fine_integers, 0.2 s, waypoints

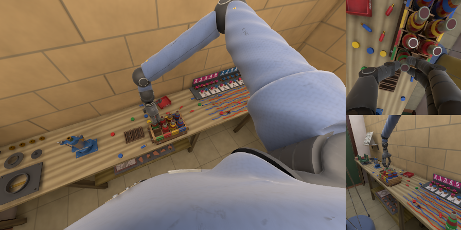R 591 -5 985, -2 -1 -100, -92 -38 2, 13, tips 0 -18 176, 15 16 178, -15 19 177. Base. Head -15 57. Camera 127 -22 1731, 52 -14 -84, -26 -97 0
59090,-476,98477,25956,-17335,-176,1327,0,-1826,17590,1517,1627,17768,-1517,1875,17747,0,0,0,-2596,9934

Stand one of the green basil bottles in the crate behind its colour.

59082,-450,97526,25982,-17346,-165,16,0,-53,16805,1517,207,17226,-1517,390,17161,0,-2,0,-2594,9936
